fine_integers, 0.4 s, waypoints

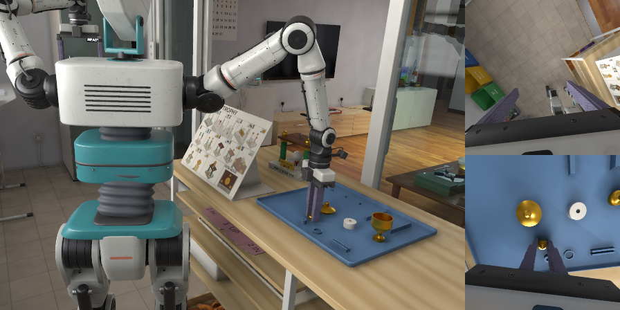R -39 -573 18, 0 0 -100, -99 -16 0, 25. L 476 223 382, 0 0 -100, 0 -100 0, 128. Base. Camera -1092 -178 567, 94 -12 -32, -11 -99 5
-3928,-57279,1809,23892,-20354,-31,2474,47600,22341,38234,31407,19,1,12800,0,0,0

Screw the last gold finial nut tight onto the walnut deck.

-3797,-57283,3227,23894,-20353,-31,1727,47590,22335,38239,31408,18,1,12800,-2,1,3
